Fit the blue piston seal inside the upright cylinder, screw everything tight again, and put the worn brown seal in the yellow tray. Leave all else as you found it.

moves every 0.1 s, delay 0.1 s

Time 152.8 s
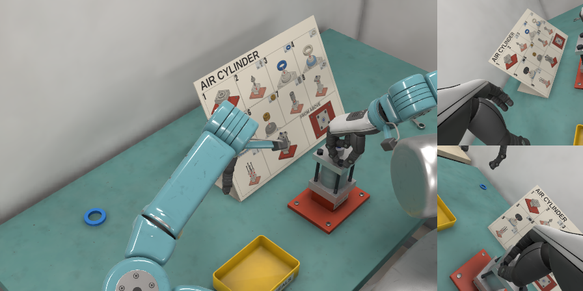C541 R565701482501600500408501539001t517536624i516558625m506545563e658652493 L502686455500600500528500404064t515492625i521414626m504414626e473666374

R501500501500449500500
R501501501500449500500
R501501501499448500500t499511496
R501501502499446500500
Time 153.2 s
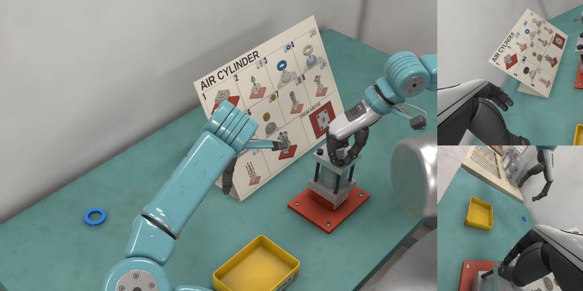C541 R565701482500600501406501467001t516536624i516559625m506545562e657664498 L502686455500600500528500404064t515492625i521414626m504414626e473666374

R500501501499443500500
R500501501499440500500e452515505
R500501501499439499500
R500500501500443499500
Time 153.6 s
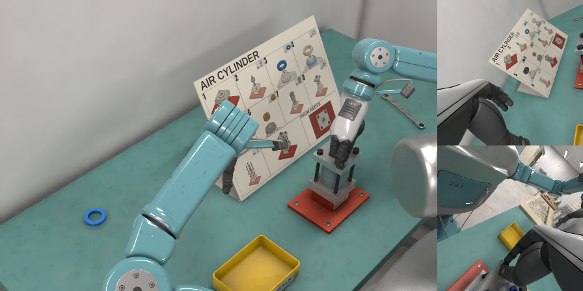C541 R565701482499600501452500412001t515536624i516559625m506545562e645671501 L502686455500600500528500404064t515492625i521414626m504414626e474666374

R500500501500452499500
R500500501500465500500t501506498i502491497e468498492
R500500500500479499500t500501500i500498500
R500499500500499499500t500499500i500501500
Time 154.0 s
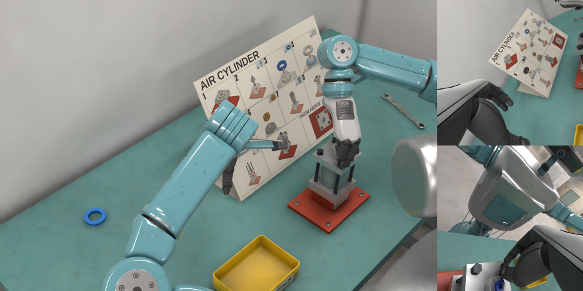C541 R565701482499600500512500401002t514536624i516559625m506545562e626672498 L502686455500600500528500404064t515492625i521414626m504414626e474666374

R500496501500526500500t500499500i499501500
R501492501500548500500t501498500i500502500e543495509
R500487501500557500500i500502500e552490506
R498486502500558500500t500497500i500502499e549485501
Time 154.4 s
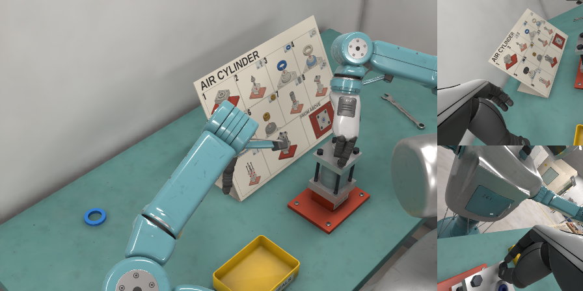C541 R566699482500600501470501405005t515534624i515562626m506545562e633671499 L502686455500600500528500404064t515492625i521414626m504414626e474666374

R495488505500558501500t500497500m500500502e545481496
R493491507499558501500t500497500m500498507
R491495508499558501500m500499505
R491499508500558501500m500499507e518471487
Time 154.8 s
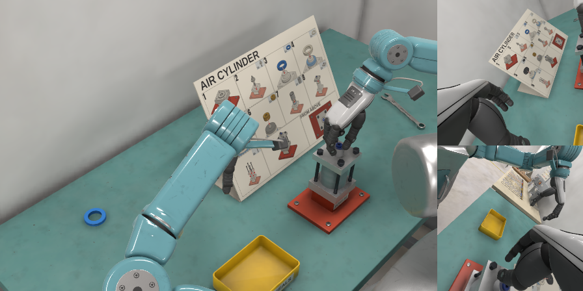C541 R563695485502600500405502468009t515530624i515564625m506544568e654662498 L502686455500600500528500404064t515492625i521414626m504414626e474666374

R491499507500557501500m500500505e509467485
R492499507500556502500m500500505e497465483
R491500508500557501500e482463481
R491500509501558501500m500500502e470462478
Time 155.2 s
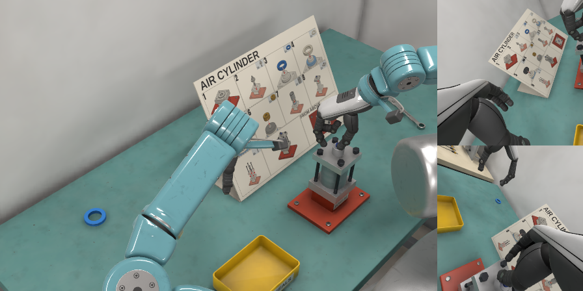C541 R559695488501600499412501547009t515530624i515564625m507543573e653647491 L502686455500600500528500404064t515492625i521414626m504414626e474666374

R490500509501558501500e458466476
R491501508501558500500e451471474
R494504505501559500500e446479474
R497507502501559500500e446494481
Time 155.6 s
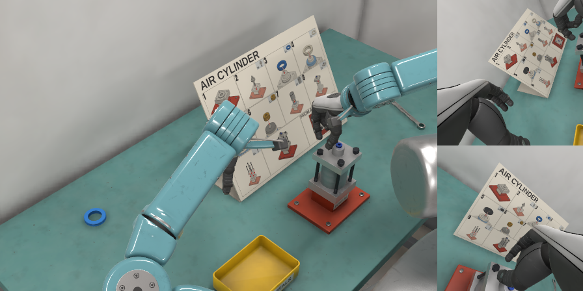C541 R556695491501600499465501594009t515530624i515564625m507543574e639638483 L502686455500600500528500404064t515492625i521414626m504414626e474666374

R499510500501559500500e447506486
R500513500501558499500e449512487
R500511500501558499500e451514485
R500508499501554499500t500503500i500498500e459521492
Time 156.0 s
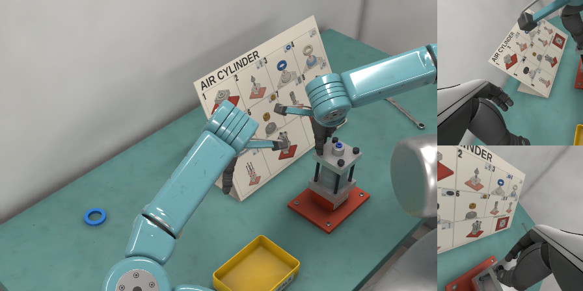C541 R556699492500600499547501588009t515530624i515564625m507543574e618638476 L502686455500600500528500404064t515492625i521414626m504414626e474666374

R500506499500543500500t500504500i500497500e472525502
R500505500500530500500e482522505
R500503500500516500500t500504500i500497500e489511501
Rt500499500i500497500
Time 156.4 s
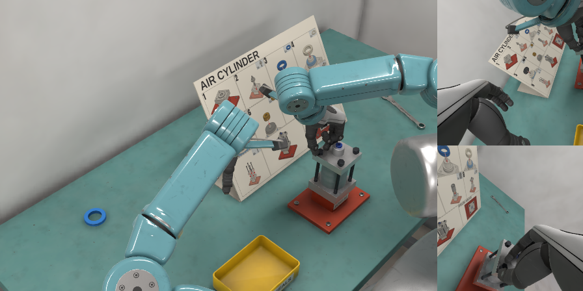C541 R556701491500600500588500548005t514533624i516561625m507543574e605647475 L502686455500600500528500404064t515492625i521414626m504414626e473666374

Rt501500500i500499501
Rt501504499i500498499m500500499
R500500500500499500500t502509498i501495498m500500497
R500500501500482500500t502513496i502491496e510490500
R500500501500458500500t501509497i501495498m500500497e525478501
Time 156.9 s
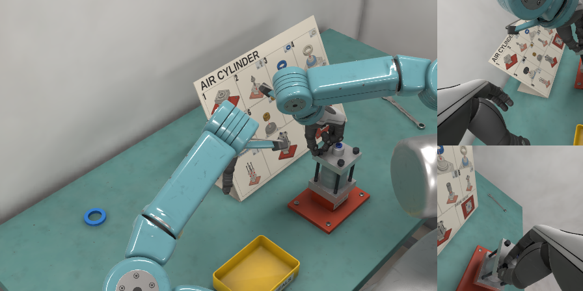C541 R556702491500600500586500550002t515534624i516558624m507543572e606646475 L502686455500600500528500404064t515492625i521414626m504414626e473666374

R501500501500443500500t501507498m500500497
R501500500500438500500t501509497i501495498m500500497
R501500501500438500500t500511497i501493498m500500497
R501500501500438500500t499513496i501491497m500500497
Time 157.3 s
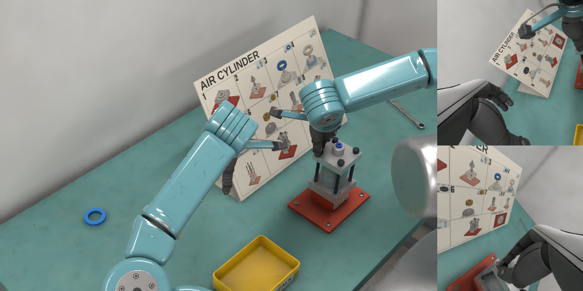C541 R555702491500600500523500597002t516534624i516557624m507544569e623640481 L502686455500600500528500404064t515492625i521414626m504414626e474666374

R501500501500438500500t499514495i501489496m500500497e556513526
R501500500500437500500t500516494i502488495m500500497
R501500500500439500500m500500497e550527523
R502500501499441501500t499516495i502486495m500501498
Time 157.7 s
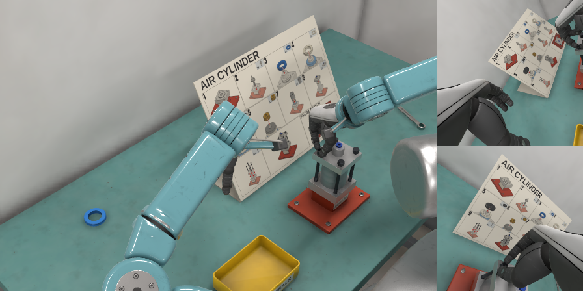C541 R555701491501600500448500585000t517535624i516558624m507544566e639645489 L502686455500600500528500404064t515492625i521414626m504414626e473666374

R502501501499445501500t499515495m500501498
R501502502499449500500t499510497i502489496e517530513
R500504501500451499500t501505498i501494498m499500500e505525510
R500505501500450500500t501506498i501492497m500500501e494526510
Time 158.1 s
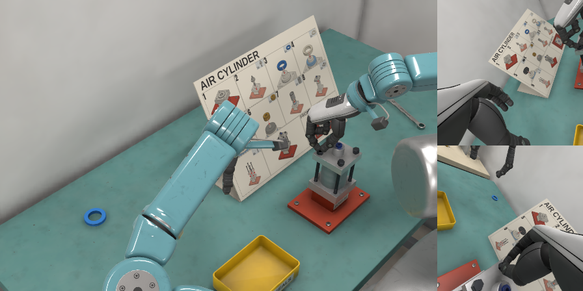C541 R556700491500600500403500523000t516542622i517554623m507545563e651657496 L502686455500600500528500404064t515492625i521414626m504414626e473666374

R501505501499449500500
R501505501499446499500t501508497i502491497
R501505501500442499500t501509497i502489496
R501505501500439499500t501509496m500500499e445514498
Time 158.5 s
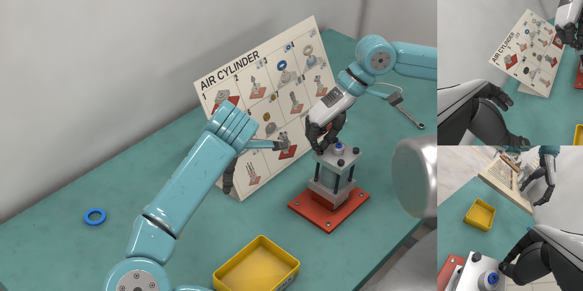C541 R556700491500600501412500452000t516543622i516555623m507545564e644668500 L502686455500600500528500404064t515492625i521414626m504414626e474666374

R501505500500437499500e438507490
R501505500500443499500e442501484
R501505500500454499500
R502505501500468499500t501507497i501491496m500500501
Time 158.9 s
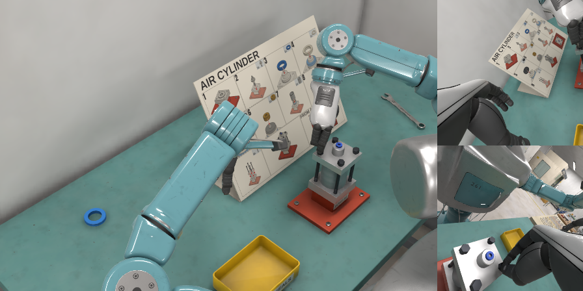C541 R555700491499600500487500401000t515542622i517554624m507545563e617671494 L502686455500600500528500404064t515492625i521414626m504414626e474666374

R502504501500481499500t501500500i500499499m499499505
R502504501500504498500t500491502i499507501m499499510
R501504502501534499500t500488503i498510502m500500506e536501516
R501504502501555499500t500486503i498511503m500500503e558501522
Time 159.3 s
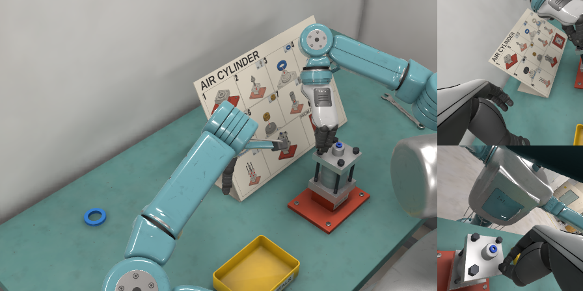C541 R555700491500600500498500400000t515541622i516557624m506543570e618671495 L502686455500600500528500404064t515492625i521414626m504414626e474666374

R502502501499562500500t501487502m500500502e566497518
R501500500499562501500t501496500i500503500m500499503
R500499499499561501500t500501500i500501500m500500502e555486502
R500499499499558501500t500502500i500499500m500500502e544476495
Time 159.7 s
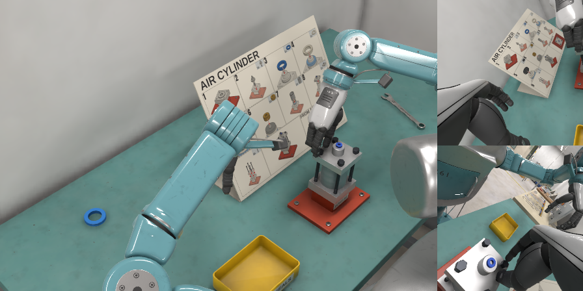C541 R556701492501600501423502437012t516527624i515566626m506543573e643668500 L502686455500600500528500404064t515492625i521414626m504414626e473666374

R500499499499554502500e532468489
R500500499499551502500
R501500498499550501500
R501501498500550500500t504496501e496462481
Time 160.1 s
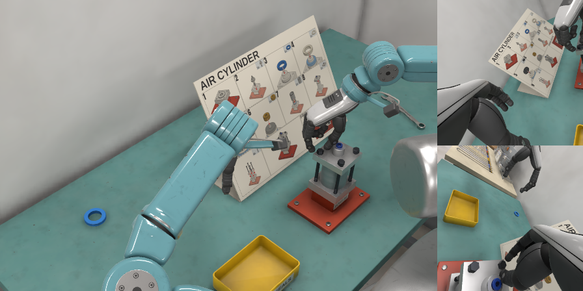C541 R555701492501600501400501499007t512533623i515565626m506543574e651658496 L502686455500600500528500404064t515492625i521414626m504414626e473666374

R501501499500553500500t504494501
R500500500500556501500t502494501
R500500500501559501500t500498500e461467474
R499500500501561500500t499501500
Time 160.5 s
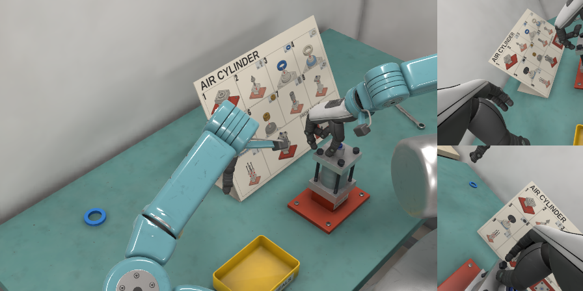C541 R556701491500600499434501575011t517528624i515565626m506543574e641640485 L502686455500600500528500404064t515492625i521414626m504414626e474666374

R499499500501562500500e446487477
R500500501501563500500t499501500e445502484
R500500501501563499500
R500500499500562499500
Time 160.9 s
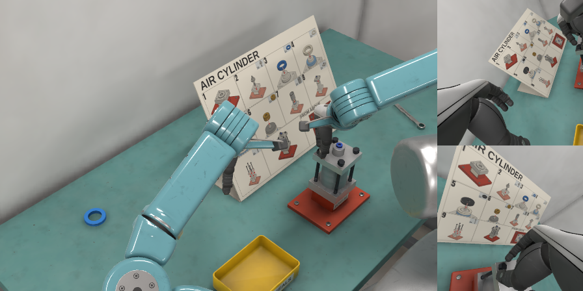C541 R556701492500600499517501599010t516529624i515565626m506543574e620638477 L502686455500600500528500404064t515492625i521414626m504414626e474666374

R499500498500559500500t500504500i501494500
R499501499500551500500t500505500i501493500e465524497
R500502500500538499500e475525503
R501502500500520499500t500501500i500497499
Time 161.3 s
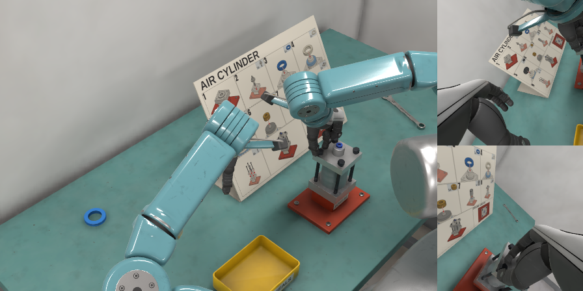C541 R556701491499600499582501557004t515532624i516559626m506543574e605646475 L502686455500600500528500404064t515492625i521414626m504414626e474666374

Rt500506498i501492497m500500499
Rt501513496i502486495m500500497
R500500500t502518493i503483493
R500500500500498500500i503484494m500500497
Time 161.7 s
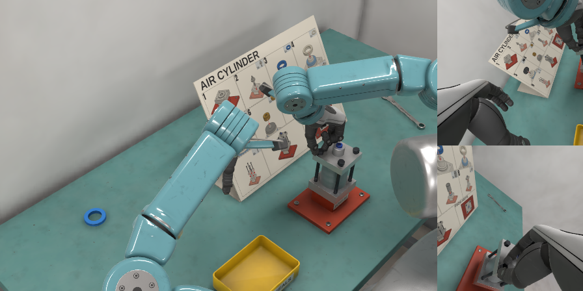C541 R556701491500600500588500548002t515533624i516556625m506543573e605647475 L502686455500600500528500404064t515492625i521414626m504414626e473666374

R500500500500480500500t501516494i503485494m500500497e511489500
R500500501500456500500t501515495m500500497e525478501
R500500501500442500500t501514496i502486495m500500497
R501500500500439500500m500500497
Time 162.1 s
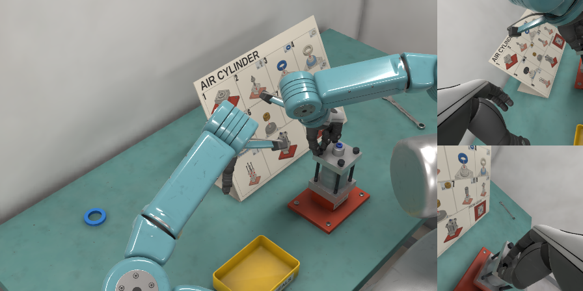C541 R556701491500600500561500579001t515534624i517556625m507544569e614641476 L502686455500600500528500404064t515492625i521414626m504414626e473666374

R501500500500438500500m500500497
R501500500500438500500
R501501500499438500500t500513496i501487495m500500497
R501501500499438500500t500512496i501488495e554523526
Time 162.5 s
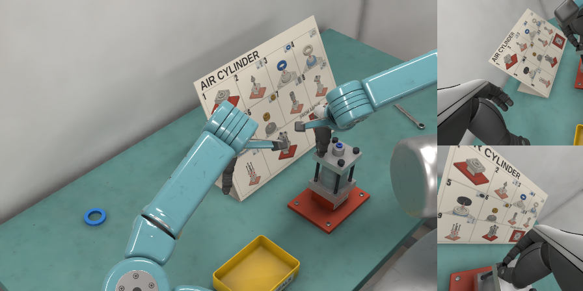C541 R555701491501600500477500597001t516534624i517557625m507544566e634643487 L502686455500600500528500404064t515492625i521414626m504414626e473666374

R501501500499440500500t500511497m500501498
R502500500500442500500t500510497i502488496e539529518
R502500501499445501500t500511497i503486495m500501499
R502501501499449501500e517527512
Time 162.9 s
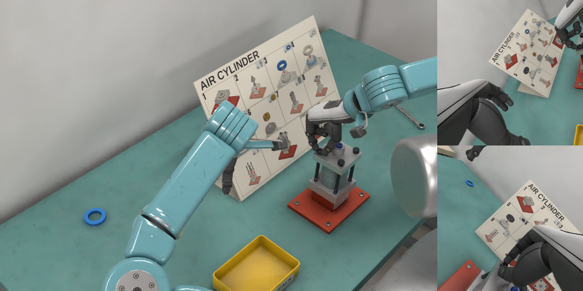C541 R555701491501600501411501546001t517535624i516558626m507545563e650655495 L502686455500600500528500404064t515492625i521414626m504414626e473666374

R501501502499452500500t499509497i502486495
R501501501500451500500t499507497i501487495
R501502502499449500500t499506498i501488496
R501502502499446499500e469524507
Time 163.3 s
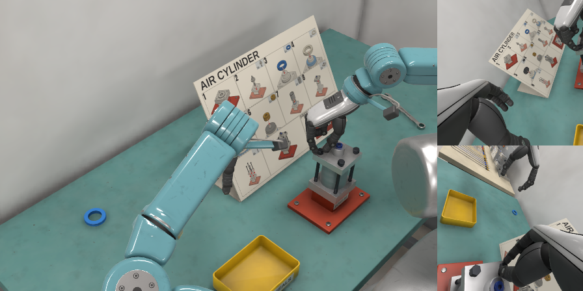C541 R555701491500600501401500485001t516536624i516558626m507545563e650663498 L502686455500600500528500404064t515492625i521414626m504414626e474665374

R501501502499442499500t500508497i503485494
R501501502499439499500t500509497i503483493
R501501502499438500500i502484494e439506489
R501501501499445500500
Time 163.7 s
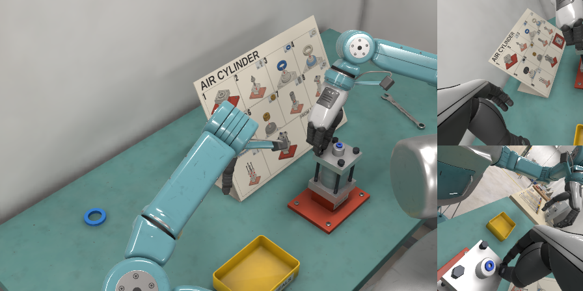C541 R555701491500600501453500412000t516537623i517559626m507545563e627672498 L502686455500600500528500404064t515492625i521414626m504414626e473666374

R501501501500456499500
R501502501500470499500t500504499i501493498
R501501501500483499500t501500500i501500500
R501501502500507499500t500499500i501501500e507497502
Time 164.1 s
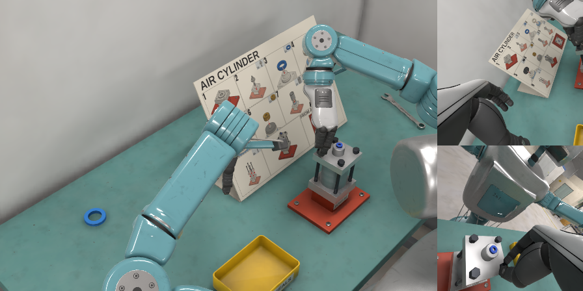C541 R556701491499600500505500400000t515536623i516559626m507545563e614671493 L502686455500600500528500404064t515492625i521414626m504414626e474666374

R501501501500537499500t500498500i500502500
R501501501500556499500t500498500i500502500e560499520
R501500501499562500500t500497500i500502500
R500500500499562500500i500502499e560492509
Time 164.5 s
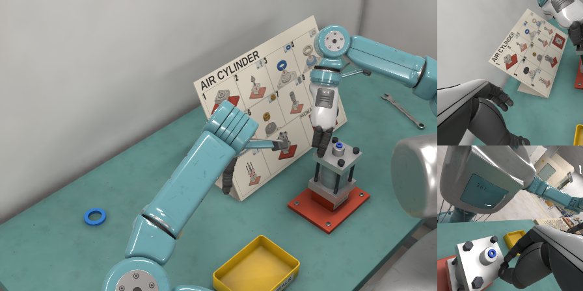C541 R556701491500600501466501406004t515534623i516562626m507545563e626671497 L502686455500600500528500404064t515492625i521414626m504414626e474666374

R500500500499561501500t500499500
R500499500499558501500e544474494
R500498499499554502500m500500501
R500499499499552502500t500499500m500499503e519464485
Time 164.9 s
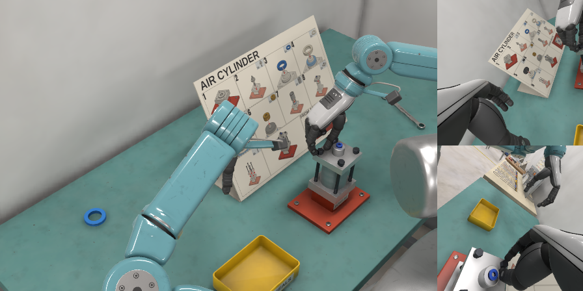C541 R556701492501600501406502465007t515533623i517564625m507545563e647664499 L502686456500600500528500404064t515492625i521414626m504414626e473666374

R500502499499551501500
R500501500499550500500t501497501
R501500499500552500500t502496501
R500500500500556501500e471463476
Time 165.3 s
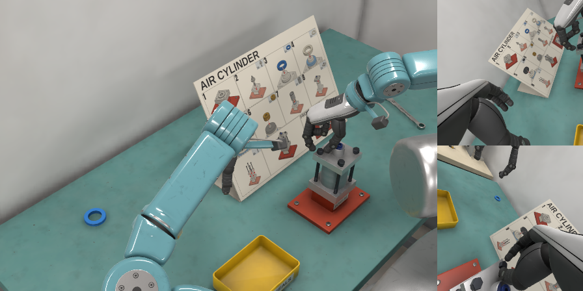C541 R556701491501600500410501544007t515533623i517564625m507544566e649646490 L502686455500600500528500404064t515492625i521414626m504414626e473666374

R499500501501559501500t500498500i499500500m500500504
R499500501501562500500m500500506
R500500500501563500500t499499500m500500503e445490479
R499500500501563500500t499499501m500500502e445502484
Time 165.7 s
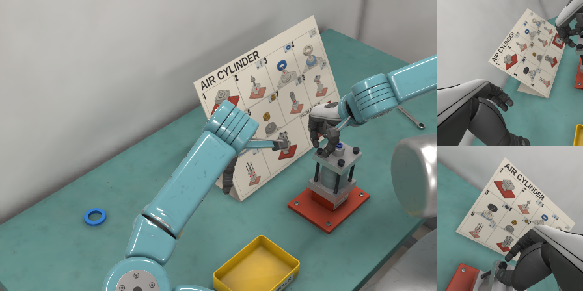C541 R556701491500600499474501597009t516530624i516564625m507544570e630636480 L502686455500600500528500404064t515492625i521414626m504414626e474666374

R500500500500563500500m500500502
R500500499500563499500m500499503
R500500499500559499500t500504500i500496500m499500503
R499501499500550499500t500506500e466524496
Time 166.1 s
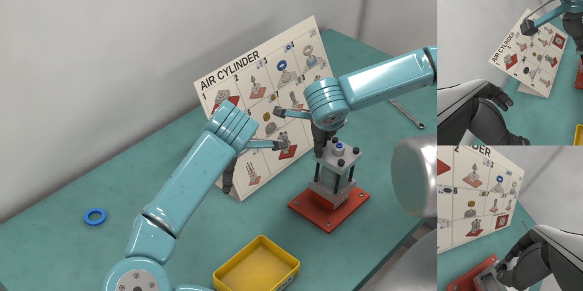C541 R556701491500600499560501580010t515529625i516564625m507543573e610641474 L502686455500600500528500404064t515492625i521414626m504414626e474666374

R500501500500536499500i500496500
R500501500500518499500t500501500i500499500m500500501
Rt501505498i500496499m500500499
Rt501510496i501492497m500500497
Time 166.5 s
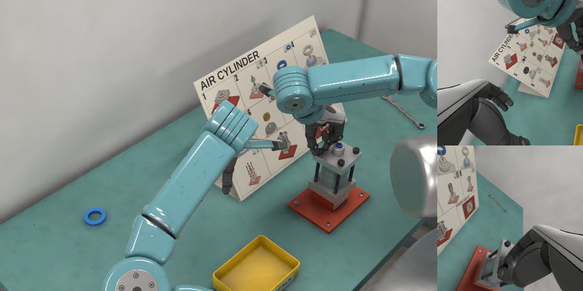C541 R556701491500600500588500548005t514532625i516560625m506543574e604647474 L502686455500600500528500404064t515492625i521414626m504414626e473666374

Rt502514495i502488496
R501500500500497500500m500500497e502502504
R501500500500477500500t502513496m500500497e514492505
R500500501500454500500m500500497e529481506
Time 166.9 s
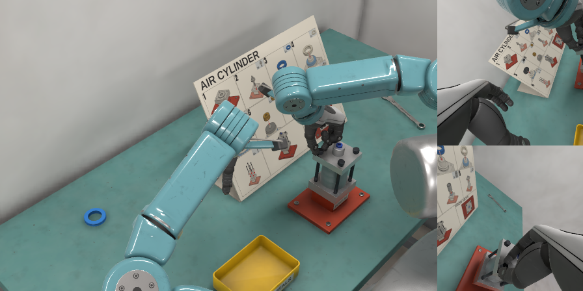C541 R556701491500600500585500552001t515534624i516557624m506544571e606646475 L502686455500600500528500404064t515492625i521414626m504414626e473666374

R501499501500441501500m500500497
R501500501500438501500m500500497e547487517
R500500501500438500500
R500500500500438500500t500514496m500500497
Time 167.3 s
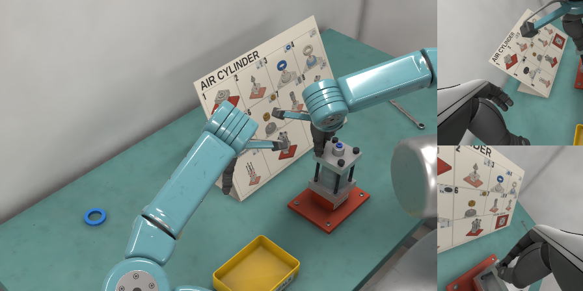C541 R556701491500600500530500595002t516534624i516557624m506544567e619640479 L502686455500600500528500404064t515492625i521414626m504414626e473666374

R501500500500437500500e555514525
R501500500500437500500
R501500500500439500500m500501498e548528522
R501501501499442501500
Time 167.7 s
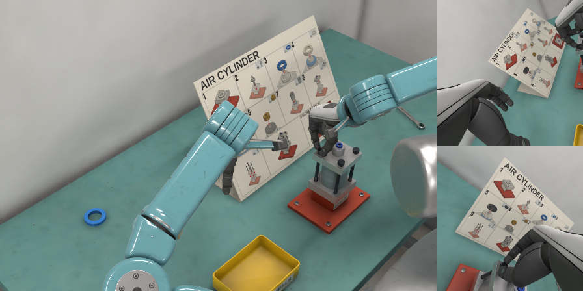C541 R556701491501600500436500577001t516535624i516558625m506544564e644648492 L502686455500600500528500404064t515492625i521414626m504414626e473666374

R501501501499445501500
R501501501500449501500t499511496i502488495e515527512
R501500501500451500500
R501500501500450500500
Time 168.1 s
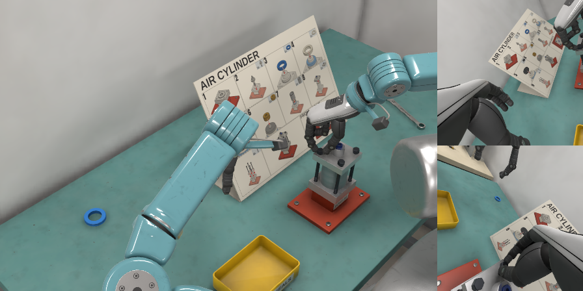C541 R556701491501600501401500511001t516536624i516559625m506545563e651660497 L502686455500600500528500404064t515492625i521414626m504414626e474666374

R500501502499449500500e479528510
R500501502499445500500t500509497i502486495
R500501501500441500500e455518502
R500501501500438500500t500508497i502487496
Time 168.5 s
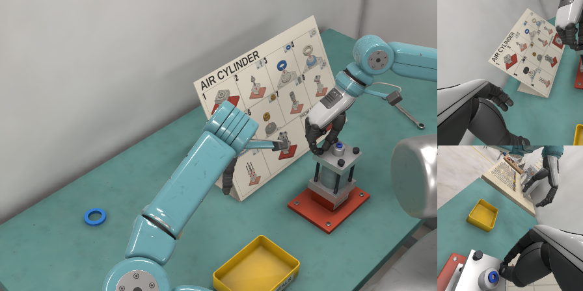C541 R556701491501600501421501439000t516537623i516560625m506545563e638670500 L502686455500600500528500404064t515492625i521414626m504414626e473666374

R500501501499438500500e437506488
R500502501499445500500i502486495
R501501500500457500500t500507498i501487496
R501501500500471499500t500503499i500494498
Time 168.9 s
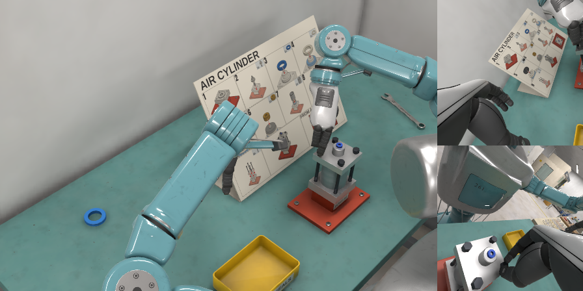C541 R556701491499600500490500400000t515537623i516560625m506545563e616672494 L502686455500600500528500404064t515492625i521414626m504414626e474666374

R500501500500484499500t501500500i500501500e483495490
R500501501501511499500t501500500i501502500
R501501501501540500500t501499500i501502500
R501500501500557500500t500498500i500502500e562500521
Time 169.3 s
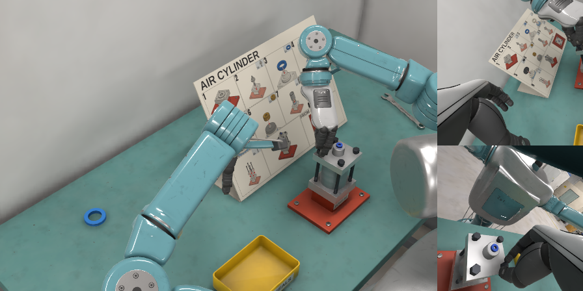C541 R556701491500600501494501400003t515535624i516562625m506545563e620671495 L502686455500600500528500404064t515492625i521414626m504414626e474666374

R500499500500562501500
R499499499500562501500e560490508
R500499500499561501500
R500499500499558502500t500499500m500500502e543473494
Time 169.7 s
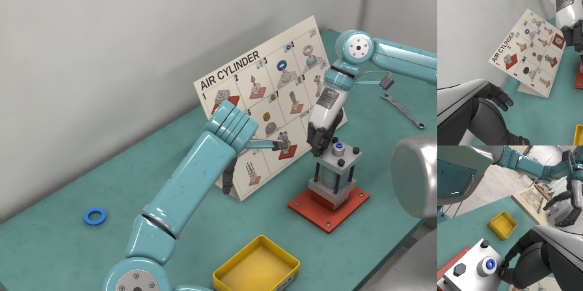C541 R556701492502600502420502440006t515534624i516564625m506545563e643667500 L502686455500600500528500404064t515492625i521414626m504414626e473666374

R500499499499553502500t500498500
R500499498500551502500e518464485
R500500499500550501500m500500502
R500500499500550501500t502496501e495463481
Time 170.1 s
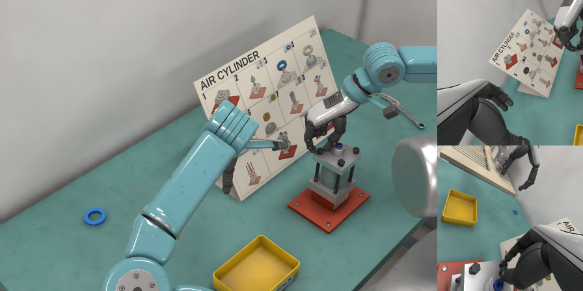C541 R556701492501600501401501512005t514535623i516564625m506545565e651653494 L502686455500600500528500404064t515492625i521414626m504414626e473666374

R500500498500552501500
R500500499500556501500t502496501m500499501e470463475
R499499500500559501500t500498500m500499503
R500499500501561500500t499499500i499500500m500499505
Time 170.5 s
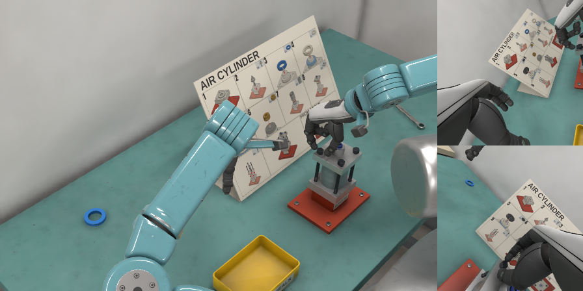C541 R556701491501600499429501571008t516531624i516564625m506544566e645642487 L502686455500600500528500404064t515492625i521414626m504414626e474666374

R500500500501562500500m500500505e446491480
R499500500501563500500m500500505e445503484
R499500499501563500500m500500502
R500500499500562499500t500499500m500500502
